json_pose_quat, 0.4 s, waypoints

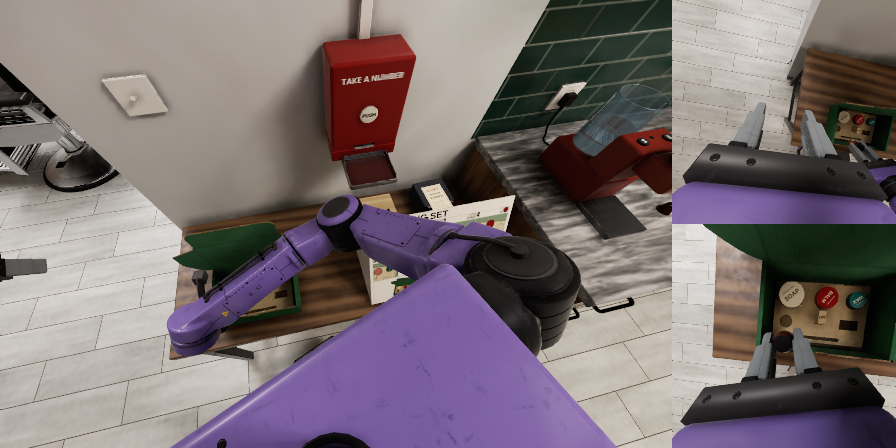R 393 137 143, 42 -4 -91, -10 -100 0, 27. L 572 385 365, 40 -14 -91, -34 -94 0, 50. Base. Head -32 60. Camera 107 -35 830, 43 -27 -86, -53 -85 0
{"right": {"position": [0.393, 0.137, 0.143], "rotation": [0.009, 0.975, -0.047, 0.218], "gripper": 0.027}, "left": {"position": [0.572, 0.385, 0.365], "rotation": [0.038, 0.962, -0.169, 0.213], "gripper": 0.050}, "base": [0.000, 0.000, 0.000], "head": [-0.558, 1.041]}

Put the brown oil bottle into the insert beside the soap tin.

{"right": {"position": [0.428, 0.132, 0.091], "gripper": 0.000}, "left": {"position": [0.572, 0.385, 0.366]}, "head": [-0.556, 1.040]}
